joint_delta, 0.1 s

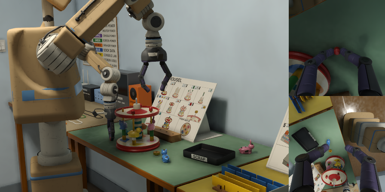R joints 135 6 -119 99 -60 40 4, 370 -108 1111, 0 0 -100, -100 4 0, 37, tips 0 -27 145, 0 27 146. L joints 83 59 -122 108 -54 -15 46, 289 390 798, 0 0 -100, -1 100 0, 11, tips 0 15 146, 0 -13 146. Torso joints 549. Base. Camera -39 -1503 1356, 25 95 -18, 96 -26 -3

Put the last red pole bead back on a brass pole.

R500500500500500500500501t500500500i500501500 L522513507523473505512489t500489496i500516493 B500500500
